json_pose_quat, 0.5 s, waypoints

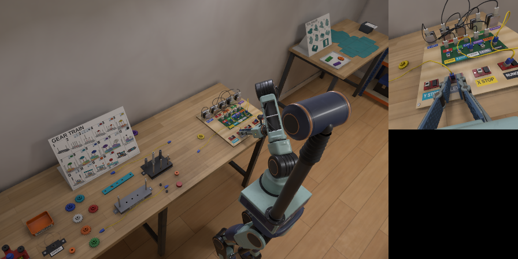R 462 -295 43, 73 3 -68, 4 -100 0, 19. Base. Camera -280 912 1384, 49 -51 -71, -64 -76 9
{"arm": {"position": [0.462, -0.295, 0.043], "rotation": [0.010, -0.916, -0.016, -0.401], "gripper": 0.019}, "base": [0.000, 0.000, 0.000]}

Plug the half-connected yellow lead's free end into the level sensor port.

{"arm": {"position": [0.451, -0.295, 0.049], "gripper": 0.021}}
